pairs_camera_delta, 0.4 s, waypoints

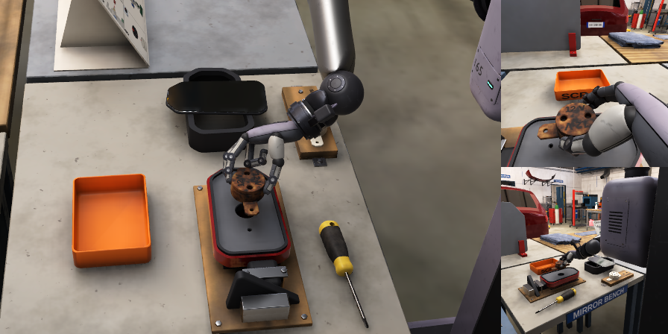R -2 23 1264, -30 95 -8, -94 -27 23, 47, tips 13 9 105, 20 68 106, 5 69 105, -9 36 47. Base. Camera 969, 6 -74 -67

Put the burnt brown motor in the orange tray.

position x=-158 y=+3 z=-10 rotation rx=-1.3 ry=+15.8 rz=+15.6 grip=-15 thumb thumb_x=+1 thumb_y=+20 thumb_z=-3 index index_x=-1 index_y=-12 index_z=-1 middle middle_x=+0 middle_y=-10 middle_z=-2 ring ring_x=+0 ring_y=+0 ring_z=+0
